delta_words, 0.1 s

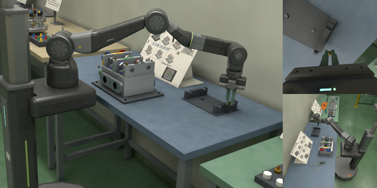R 428 625 1564, 0 100 0, 94 0 -33, 9. Base. Camera 695, 2 36 93, 100 -5 0

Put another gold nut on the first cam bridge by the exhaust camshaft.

R left 28 up 40 away 25 ccw 9 close 2 B500500500
